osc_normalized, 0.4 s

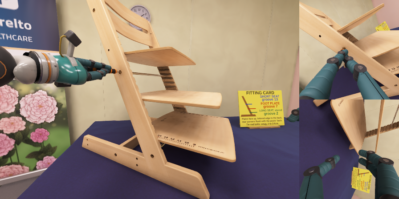R 491 -390 239, 83 25 -49, 47 15 87, 46, tips 0 -32 145, 12 31 147, -12 31 146. L 589 134 387, 89 -46 1, -39 -76 -52, 0, tips 0 -10 148, 12 -10 156, -12 -37 158. Base. Head 0 9. Camera 199 -1 361, 99 0 -15, 0 -100 0

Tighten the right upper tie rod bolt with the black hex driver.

[0.000, 0.000, 0.000, 0.000, 0.000, 0.000, 0.27, 0.000, 0.000, 0.000, 0.000, 0.000, 0.000, 0.000, 0.000, 0.000, 0.008, 0.008, -0.012, 0.180, -0.093, -0.008, 1.00, 0.000, 0.006, 0.024, 0.000, 0.006, -0.002, 0.000, 0.000, 0.000, 0.000, 0.000, 0.000, 0.000, 0.000]
